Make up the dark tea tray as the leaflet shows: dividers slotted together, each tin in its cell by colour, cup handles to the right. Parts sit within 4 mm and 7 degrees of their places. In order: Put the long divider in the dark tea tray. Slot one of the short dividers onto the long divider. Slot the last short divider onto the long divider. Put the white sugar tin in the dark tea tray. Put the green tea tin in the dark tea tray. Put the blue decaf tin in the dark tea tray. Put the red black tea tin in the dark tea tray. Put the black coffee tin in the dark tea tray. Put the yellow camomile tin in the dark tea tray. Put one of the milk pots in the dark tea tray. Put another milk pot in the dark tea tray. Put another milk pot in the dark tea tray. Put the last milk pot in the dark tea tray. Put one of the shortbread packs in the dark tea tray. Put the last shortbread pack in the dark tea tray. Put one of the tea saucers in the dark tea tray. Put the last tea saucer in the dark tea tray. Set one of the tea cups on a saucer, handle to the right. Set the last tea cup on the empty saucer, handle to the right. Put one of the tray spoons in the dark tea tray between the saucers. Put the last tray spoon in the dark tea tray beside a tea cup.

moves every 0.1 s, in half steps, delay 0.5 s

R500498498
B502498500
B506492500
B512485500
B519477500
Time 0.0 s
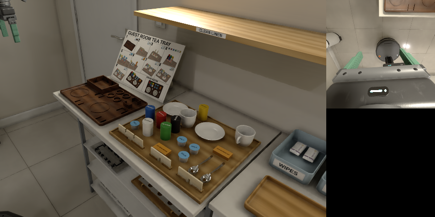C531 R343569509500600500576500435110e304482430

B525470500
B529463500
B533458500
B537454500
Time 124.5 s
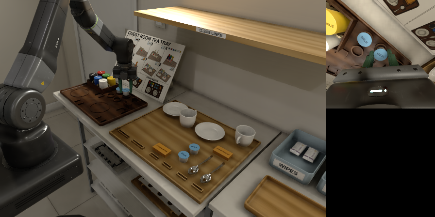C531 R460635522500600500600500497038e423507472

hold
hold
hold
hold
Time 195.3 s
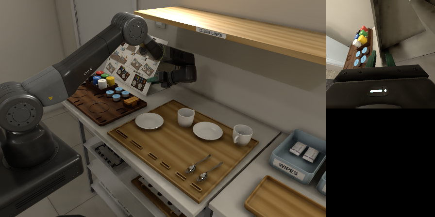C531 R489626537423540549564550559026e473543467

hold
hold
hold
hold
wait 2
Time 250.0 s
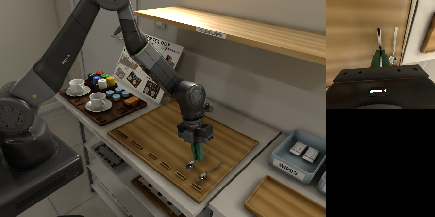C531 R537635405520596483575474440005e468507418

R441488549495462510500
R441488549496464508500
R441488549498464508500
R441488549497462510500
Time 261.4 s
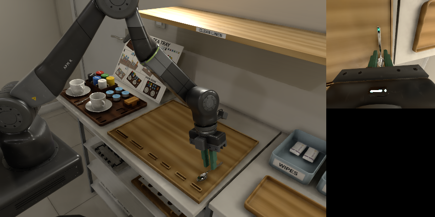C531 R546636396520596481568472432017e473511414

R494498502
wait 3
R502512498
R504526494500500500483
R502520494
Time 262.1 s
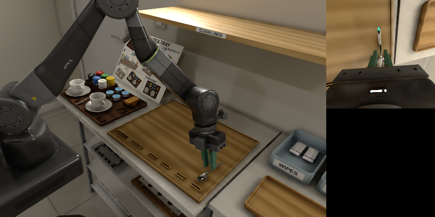C531 R545637396520596481568472432017e473511414

hold
hold
hold
hold
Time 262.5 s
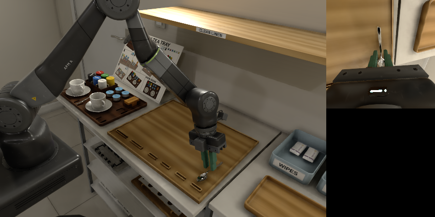C531 R545638396520596481568472432017e474512414

R496480502500494500500
R492464506498486502500
R483462511496476506500
R477472517495468510500
R471480524495466510500
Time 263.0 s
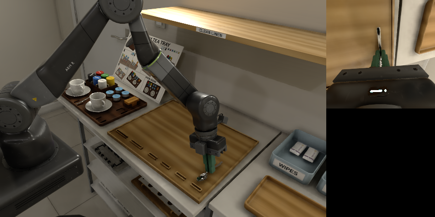C531 R546640395519596481568473432005e476513414

R462486530495464510500
R456492535495464510500
R454494535498464508500
R454496537498464508500
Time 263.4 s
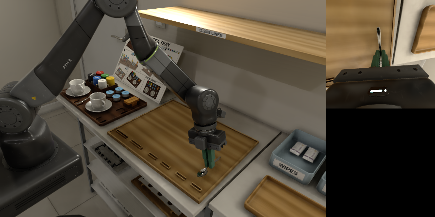C531 R545635397520596481575473440005e472510414

R454496537496464508500
R454498537495464510500
R452498535497464510500
R454498535498464508500
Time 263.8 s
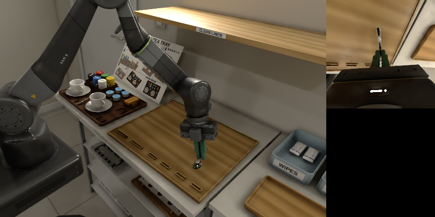C531 R537632403517597483590477463005e467505417

R454498537498462508500
R454498537498462508500
R454498537498464508500
R454498537498464508500
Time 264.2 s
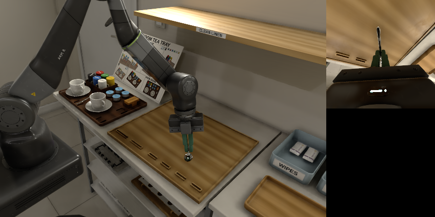C531 R528632411515598484598483490005e462502421

R454498537498464506500
R454498535498464506500
R454498535500462508500
R454498537500462508500
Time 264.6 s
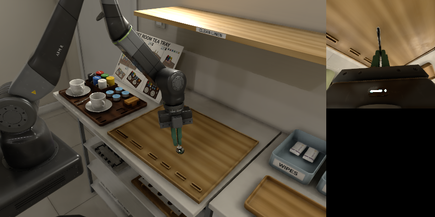C531 R519631418514598486598488515005e456499425

R454498537500464506500
R452498535498464506500
R454498535498464506500
R454498537500462506500
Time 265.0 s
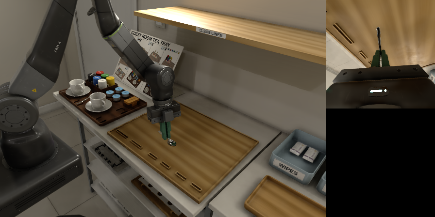C531 R508631428512598488589494545005e451497429

R454498537500462506500
R454500535500464506500
R456500535500464506500
R456498535500462506500
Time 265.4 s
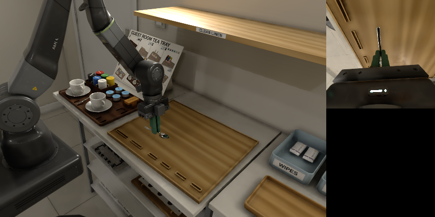C531 R499631436511599490573499568005e445495432

R454498537500462506500
R454500537502464506500
R454502535502464506500
R456502535500462506500
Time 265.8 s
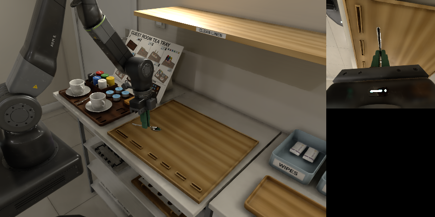C531 R489631444509599491551503586005e440493436

R456500535500462504500
R454500535502464504500
R454500535502464504500
R456502537502462504500
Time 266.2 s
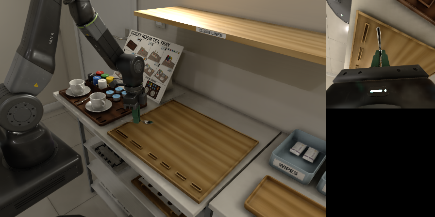C531 R479631452507600493524505597005e434492439

R456502537502462504500
R454502535502462504500
R454502533502462504500
R456504533502464504500
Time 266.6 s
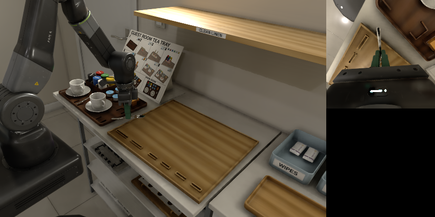C531 R469632460505600495496505600005e429491442

R460508534502464504500
R466512528502462504500
R473514520502464504500
R483514513502472502500
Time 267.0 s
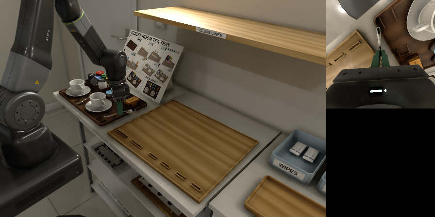C531 R460632469504600497467504594005e424491446

R490512507502480502500
R496508502502490502500
hold
hold
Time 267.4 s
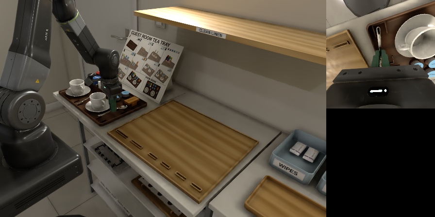C531 R451634476502600498442502581005e420492450

hold
hold
hold
R500498496
